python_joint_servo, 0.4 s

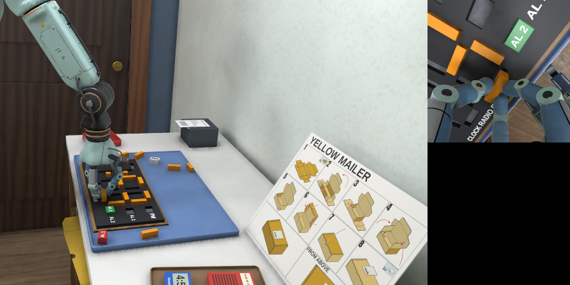R joints 8 7 130 6 31 156, 343 -43 902, 6 2 -100, -98 -20 -7, 11, tips 0 -16 147, 10 8 145, -9 8 145. Torso joints 227. Base. Camera 417 -1121 1463, 18 92 -35, 98 -15 10
arm.servo_j([0.139, 0.114, 2.268, 0.103, 0.534, 2.715])
arm.gripper.move(0.011)
arm.move_thumb(0.000, -0.016, 0.147)
arm.move_index(0.010, 0.008, 0.145)
arm.move_middle(-0.009, 0.008, 0.145)
torso.move(0.227)
base.move(0.000, 0.000, 0.000)

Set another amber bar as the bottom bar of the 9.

arm.servo_j([0.138, 0.123, 2.270, 0.102, 0.517, 2.715])
arm.gripper.move(0.000)
arm.move_thumb(0.000, -0.010, 0.144)
arm.move_index(0.008, 0.005, 0.144)
arm.move_middle(-0.008, 0.005, 0.144)
